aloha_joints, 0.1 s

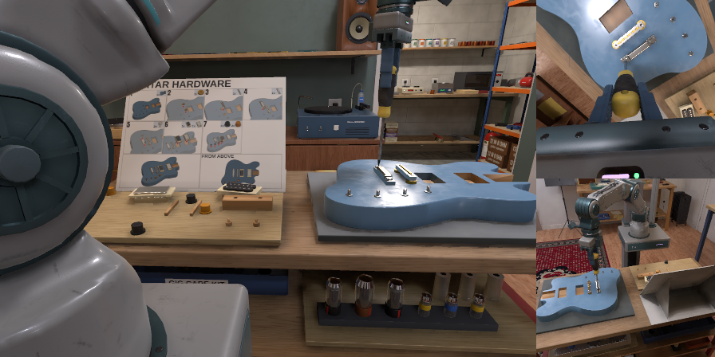R joints 29 49 -14 46 12 87 82, 605 -354 1115, 0 0 -100, -85 52 0, 31. Torso joints 547. Camera -96 -152 1134, 95 7 -31, 7 -100 -2
[0.512, 0.861, -0.247, 0.795, 0.203, 1.510, 1.430, 0.28, 0.547]

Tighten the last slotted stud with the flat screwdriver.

[0.471, 0.857, -0.339, 0.823, 0.269, 1.501, 1.879, 0.20, 0.546]
